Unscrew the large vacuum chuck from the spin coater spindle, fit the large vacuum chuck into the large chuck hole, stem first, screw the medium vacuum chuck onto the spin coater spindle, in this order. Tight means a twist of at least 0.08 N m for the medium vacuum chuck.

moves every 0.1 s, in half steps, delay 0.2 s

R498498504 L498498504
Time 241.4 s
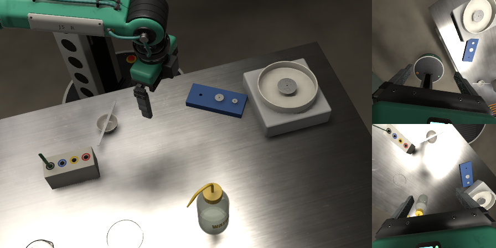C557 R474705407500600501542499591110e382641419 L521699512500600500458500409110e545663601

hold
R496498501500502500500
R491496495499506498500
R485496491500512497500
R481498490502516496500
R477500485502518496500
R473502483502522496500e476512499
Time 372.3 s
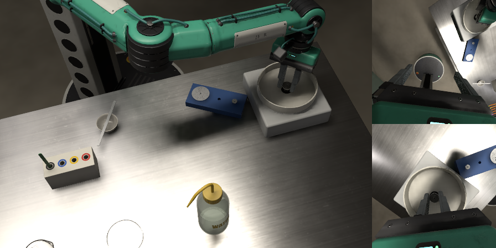C557 R551756448485597479417500556024e469692432 L521699513500600500458500409110e545663601

R496498508500612500500e511518514
R498498507499612498500e505518506
R499498508499612498500
R501498507502614499500e486514489
R501498507502612499500
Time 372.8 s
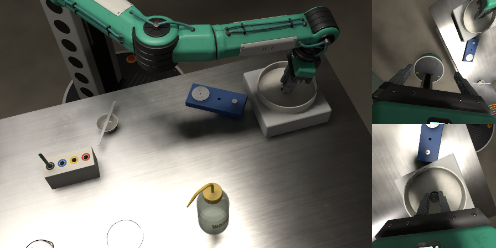C557 R550756449474596502508500600024e472695436 L521699513500600500458500409110e545664601

R502498506499612498500
R504498505500612500500e467508472
R504498505502612499500
R505498503500612500500
R504498502500612500500e460504470
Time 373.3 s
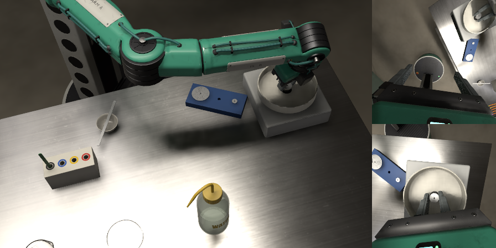C557 R551756451489597524591500542024e465698429 L521699513500600500458500409110e545663601

R506498501500614500500
R503498500500606500504e465492477
R501496502502568499500
hold
R498496501
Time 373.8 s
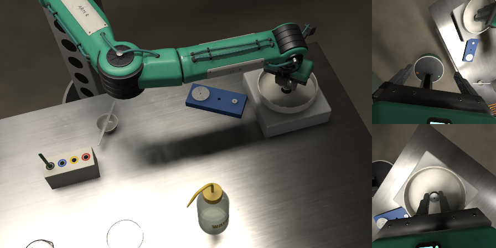C557 R552756451514597522585500448024e454698420 L521699513500600500458500409110e545663601

R498496501498502501504
hold
hold
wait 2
R498496501500490500510
R496496501500474500508
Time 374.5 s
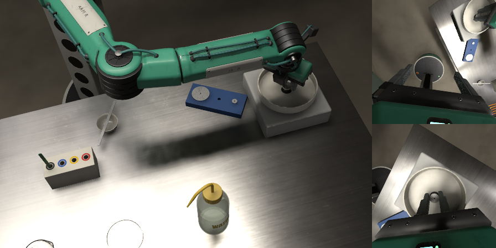C557 R553756451514597521582500443024e453697420 L521699512500600500458500409110e545663601

R494498502500440500500
R494500505498408501500
R494500505498392501500e550504536
R494498502500388500500e553496540
R494496502500388500500
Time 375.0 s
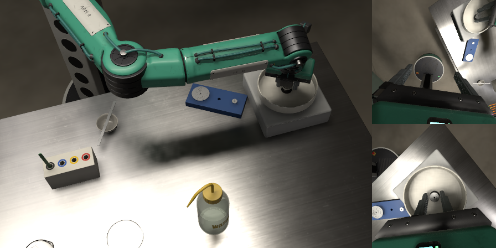C557 R552756451504597526598500482032e457699423 L521699512500600500458500409110e545663601

R493496501499390498500
R494498499499390498500e544490539
R495498497497388500500
R496496498497388500500
R496498498498390501500
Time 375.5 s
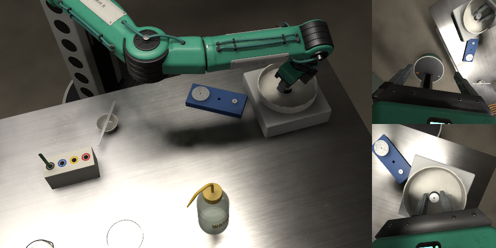C557 R551756450481597517565499576032e468697432 L521699513500600500458500409110e545663601

R496498495498390501500e515486516
R499498496500388500500
R500496497500388500500
R500498497499390498500e495484491
R503498497499390498500
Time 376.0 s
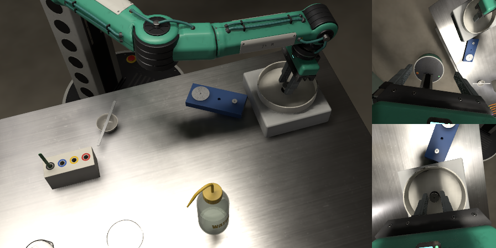C557 R550756449476597492466500594032e472694436 L521699513500600500458500409110e545663601

R503496497498390501500
R502498499498390501500
R504498502500390500500e471494474
R504498502500390500500
R504496502500388500500e464494472
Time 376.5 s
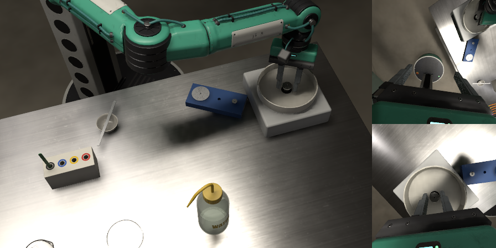C557 R551756448495597474402500518032e466691430 L521699513500600500458500409110e545663601

R504498505500388500500
R502496506500390500500
R502498506500390500500e465510477
R501500507500390500500
R501498507499390498500
